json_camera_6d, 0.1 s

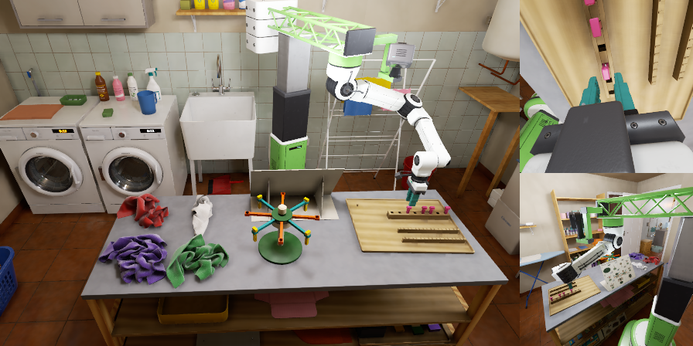R 702 131 1542, -1 83 56, -2 56 -83, 26. Base. Camera 1074, 0 -83 -56
{"arm": {"position": [0.702, 0.131, 1.542], "rotation": [1.000, 0.019, -0.013, -0.021, 0.559, -0.829], "gripper": 0.026}, "base": [0.000, 0.000, 0.000]}

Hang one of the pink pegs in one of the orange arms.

{"arm": {"position": [0.703, 0.133, 1.544], "rotation": [1.000, 0.013, -0.014, -0.019, 0.559, -0.829], "gripper": 0.026}, "base": [0.000, 0.000, 0.000]}
